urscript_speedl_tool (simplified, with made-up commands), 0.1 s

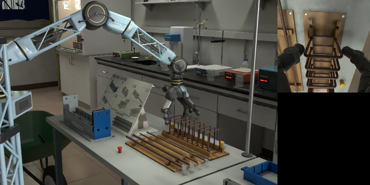R 187 526 1676, 0 100 0, 83 0 56, 82, tips 0 -54 176, 30 125 157, 0 51 178, -30 125 157. Base. Camera 621, 0 23 97, 100 0 0

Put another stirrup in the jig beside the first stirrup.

speedl(in_tool([0.000, 0.000, 0.000, 0.00, 0.00, 0.00]), a=5)
rq_move(153)
set_thumb([0.000, 0.000, 0.000])
set_index([0.000, 0.000, 0.000])
set_middle([0.000, 0.000, 0.000])
set_ring([0.000, 0.000, 0.000])
set_base([0.000, 0.000, 0.00])
